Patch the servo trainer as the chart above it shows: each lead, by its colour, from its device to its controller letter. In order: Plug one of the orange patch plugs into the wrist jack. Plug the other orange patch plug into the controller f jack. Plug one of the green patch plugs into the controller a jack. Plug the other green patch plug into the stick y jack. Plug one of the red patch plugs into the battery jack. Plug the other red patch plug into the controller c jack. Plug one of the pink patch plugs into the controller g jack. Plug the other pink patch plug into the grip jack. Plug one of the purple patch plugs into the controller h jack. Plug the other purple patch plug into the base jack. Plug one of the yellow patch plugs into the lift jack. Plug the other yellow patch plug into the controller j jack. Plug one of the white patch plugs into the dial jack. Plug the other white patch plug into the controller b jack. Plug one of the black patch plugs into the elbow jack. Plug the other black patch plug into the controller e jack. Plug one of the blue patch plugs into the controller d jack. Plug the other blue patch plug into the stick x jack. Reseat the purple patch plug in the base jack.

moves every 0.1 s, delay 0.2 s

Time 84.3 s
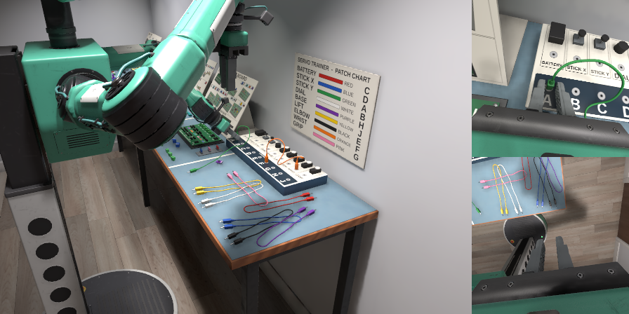C527 R491558450499600500545500410020e461543373 L498656610563571532545500411019e406572650

L484470489500500501500
L480463483498499504500
L476461474494498513500
L474464467489497521500e509462491
L475473463486496527500e514466487
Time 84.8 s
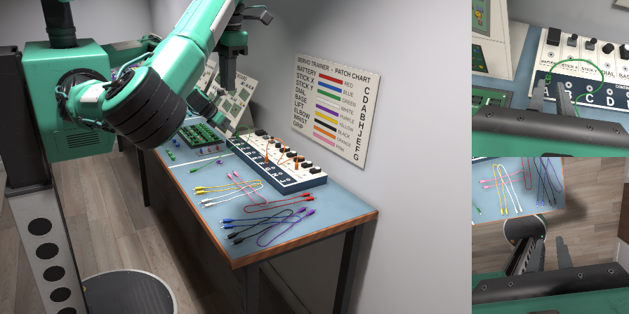C527 R491558451499600500545500410020e461543373 L491642604560574531546500411019e403562651

L476483463484496530500e516479486
L476492463483496531500e518495487
L476497463482496531500
L477505462481496530500
L478510463481496530500
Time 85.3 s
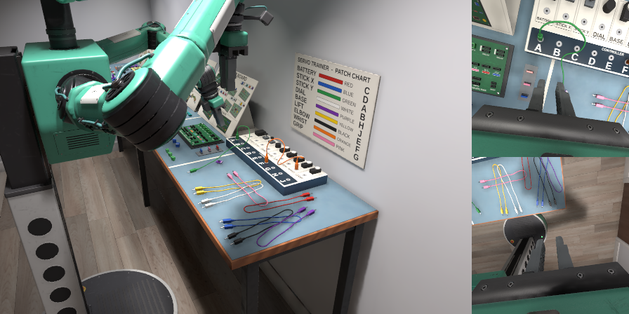C527 R491558450499600500545500411020e461543374 L479632585516598510551500414019e411553645

L478515465481496530500
L478519467480496529500
L478526469480496528500
L479530471481496526500
L481534475485497521500e511543484
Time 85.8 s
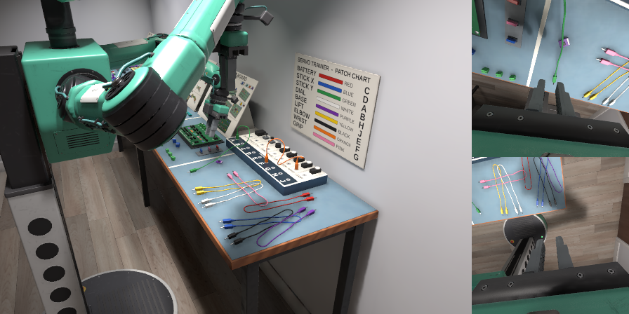C527 R491558450499600500545500410020e461543374 L468639567465590476557500418019e420571638

L484534480490498514500
L488529487494499507500
L492522493
L496512497
hold
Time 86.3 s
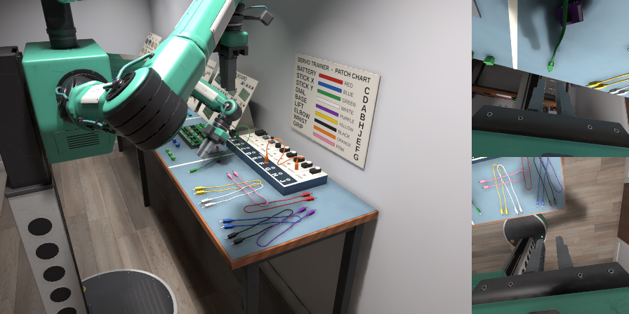C527 R491558450499600500545500411020e461543374 L461656556444571457560500420019e422588633

hold
hold
L493502499
L488506496500499500500
L486513494
L489518495
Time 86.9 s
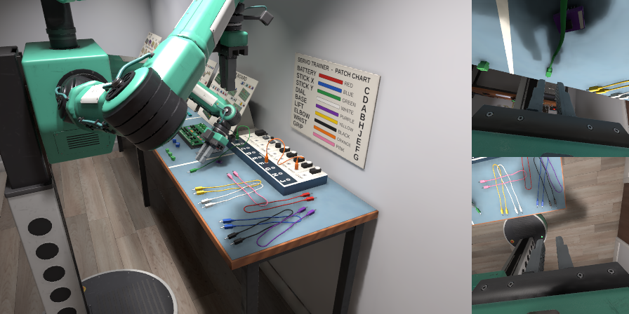C527 R491558450499600500545500411020e461543374 L459659555444571457561500420019e421589634

L492518496
L495514497
L497507498
L498502500500500500481
hold
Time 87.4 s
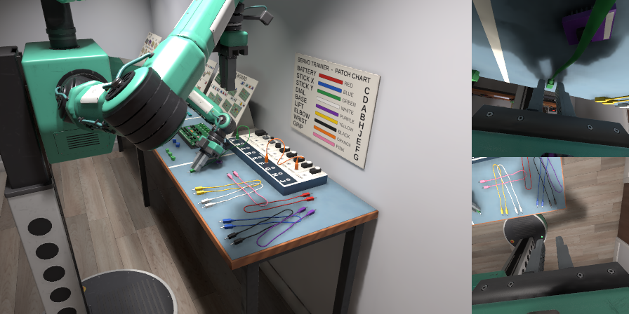C527 R491558450499600500545500411020e461543374 L455666553444571457561500421018e421593633

hold
hold
L497501501
L497495502
L497488503
